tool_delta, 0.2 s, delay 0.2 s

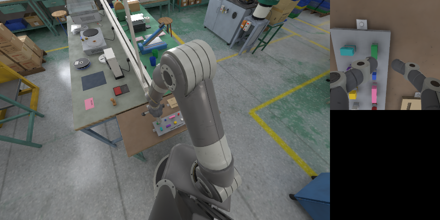R -64 786 384, 0 100 0, -43 0 90, 22, tips 0 -25 177, 30 124 157, 0 21 178, -30 124 157. Base. Head 20 60. Camera 884, 0 87 50, 100 0 0

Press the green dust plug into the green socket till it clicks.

R500500489500500500527t500485499i500500500m500517500r500500500
